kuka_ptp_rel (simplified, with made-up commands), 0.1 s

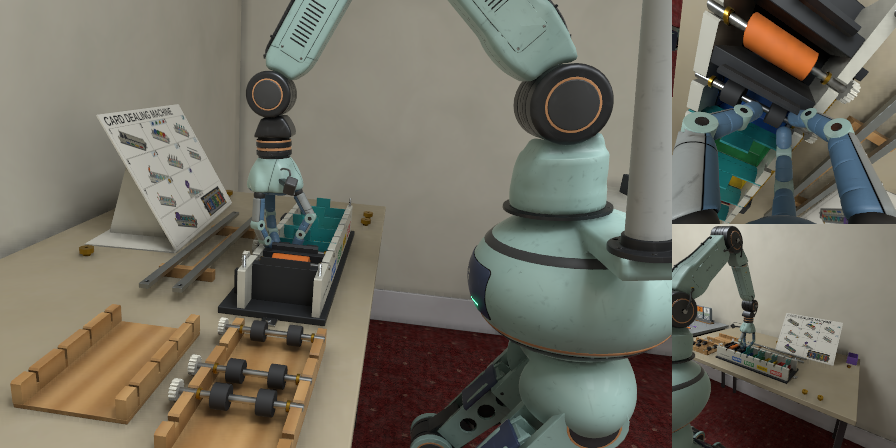R joints -2 30 114 0 32 3, 409 14 82, -7 0 -100, 100 -2 -7, 25, tips 0 -34 146, 12 7 147, -12 7 148. Torso joints 267. Base. Camera 222 853 368, 10 -96 -28, -99 -12 7

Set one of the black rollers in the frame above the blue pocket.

PTP_REL {A1 0.01, A2 0.07, A3 -0.01, A4 0.01, A5 -0.05, A6 -0.02}
GRIP(21.0)
